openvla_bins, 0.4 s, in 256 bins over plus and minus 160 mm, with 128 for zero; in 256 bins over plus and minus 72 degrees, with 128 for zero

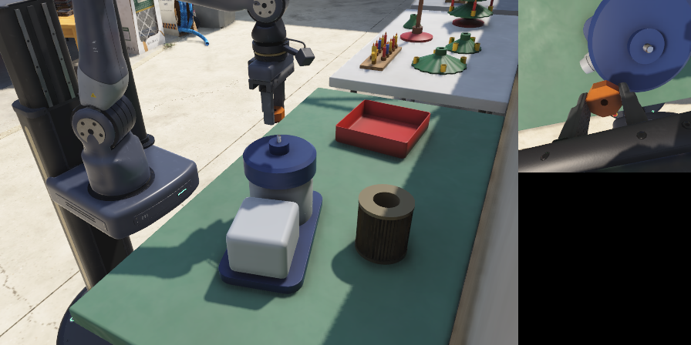R 31 -121 893, 7 83 56, -46 52 -72, 38. Camera 605, -6 -83 -55

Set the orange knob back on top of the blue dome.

131 143 78 128 134 132 0
